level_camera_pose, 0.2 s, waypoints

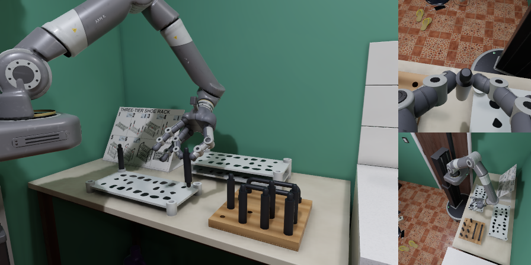R -39 225 786, -29 64 -71, -92 1 39, 16, tips 0 -21 175, 30 95 176, 0 19 177, -30 95 176. Camera 410, 0 20 98, 100 2 0
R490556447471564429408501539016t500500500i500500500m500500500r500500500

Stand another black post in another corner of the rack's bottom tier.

R479561456451564442424501565001t500516494m500477490
